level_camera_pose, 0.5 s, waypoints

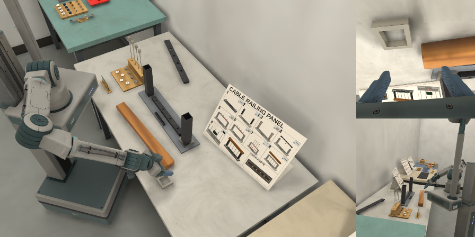R -59 1140 663, 55 77 34, -53 0 85, 86. Base. Camera 1220, 0 77 63, 100 0 0
R485785416555577534447500585086 B500500500

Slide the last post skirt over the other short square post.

R482789404554577535446500584086
